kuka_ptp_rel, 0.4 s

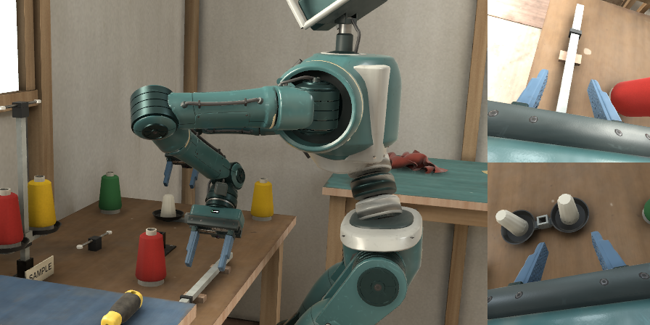R joints 50 48 -50 68 -72 84 -87, 510 -261 88, -6 70 -71, 100 9 0, 66. L joints 90 27 -133 130 74 -99 -161, 254 263 58, 0 69 -73, 100 0 0, 61. Torso joints 354. Base. Camera -166 1551 550, 25 -95 -20, -96 -27 4

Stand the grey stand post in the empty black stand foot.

L: PTP_REL {A1 -2.95, A2 -1.24, A3 -1.43, A4 -2.91, A5 -2.50, A6 1.47, A7 0.16}
L: GRIP(35.7)
